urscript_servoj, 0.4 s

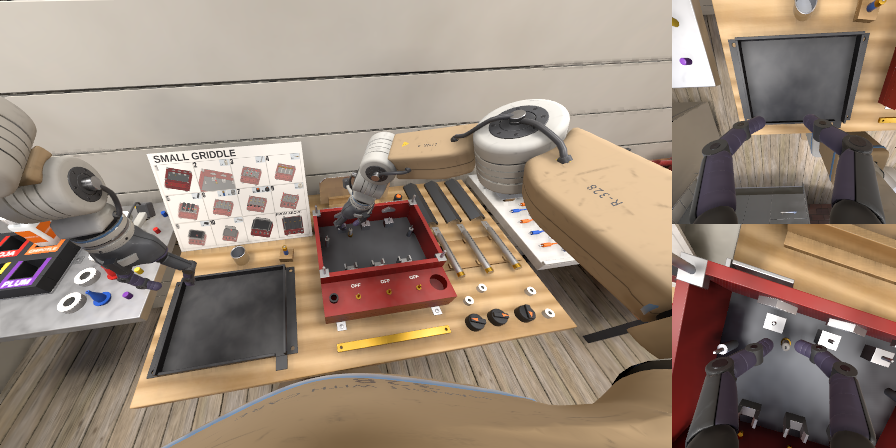R joints 91 6 -120 65 -50 1 -131, 525 -122 914, 27 10 -96, 26 -96 -3, 24, tips 0 -21 146, 0 20 146. L joints 126 38 -125 126 -65 15 -97, 326 272 1054, 0 0 -100, 0 -100 0, 44, tips 0 31 146, 0 -30 147. Torso joints 592. Base. Camera 94 -10 1456, 63 -10 -77, -15 -99 0
servoj([1.5809, 0.1048, -2.0937, 1.1397, -0.8736, 0.0129, -2.2944]) # right
rq_move(206) # right
set_thumb([0.000, -0.021, 0.146]) # right
set_index([0.000, 0.020, 0.146]) # right
servoj([2.1927, 0.6566, -2.1853, 2.1922, -1.1264, 0.2662, -1.6950]) # left
rq_move(165) # left
set_thumb([0.000, 0.031, 0.146]) # left
set_index([0.000, -0.030, 0.147]) # left
set_torso([0.592])
set_base([0.000, 0.000, 0.0000])

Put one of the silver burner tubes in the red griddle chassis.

servoj([1.7715, 0.3071, -2.0210, 1.4526, -1.0116, 0.0137, -2.1994]) # right
rq_move(186) # right
set_thumb([0.000, -0.026, 0.146]) # right
set_index([0.000, 0.025, 0.146]) # right
servoj([2.1925, 0.6557, -2.1851, 2.1919, -1.1264, 0.2661, -1.6946]) # left
set_index([0.000, -0.031, 0.146]) # left
set_base([0.000, 0.000, -0.0004])
